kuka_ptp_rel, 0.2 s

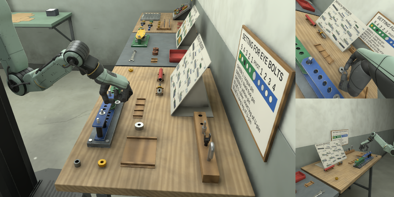R joints 18 3 121 22 -93 -30, 538 -48 122, 1 1 -100, 94 34 1, 7, tips 22 36 129, 24 73 130, 8 53 79, -13 50 69. Torso joints 740. Base. Camera 750 -856 626, -10 86 -50, 99 11 -1

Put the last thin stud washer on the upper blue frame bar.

PTP_REL {A1 5.16, A2 -2.47, A3 3.41, A4 -1.31, A5 0.00, A6 2.08}
GRIP(0.0)
